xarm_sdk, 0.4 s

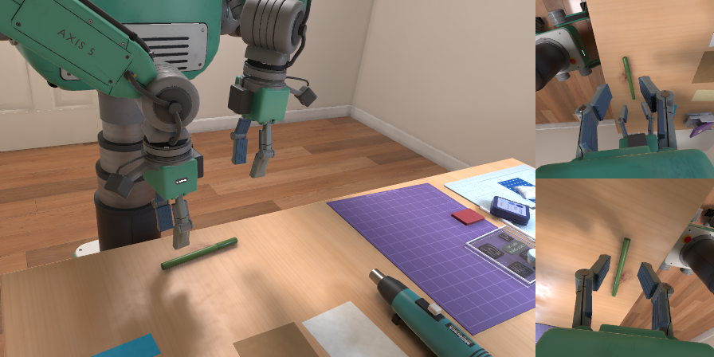R 433 -97 819, 0 5 -100, -100 0 0, 40. L 434 36 907, 0 -9 -100, 100 -1 0, 40. Camera 916 -345 1213, -66 58 -47, 61 78 11
right.set_servo_cartesian([432.7, -96.9, 818.9, -179.9, 3.0, -90.3])
right.set_gripper_position(290)
left.set_servo_cartesian([434.3, 36.0, 907.1, -179.9, 5.0, 89.4])
left.set_gripper_position(291)

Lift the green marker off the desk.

right.set_servo_cartesian([433.1, -93.7, 773.9, -180.0, 3.0, -90.3])
left.set_servo_cartesian([434.7, 36.7, 906.6, -179.9, 5.0, 89.4])
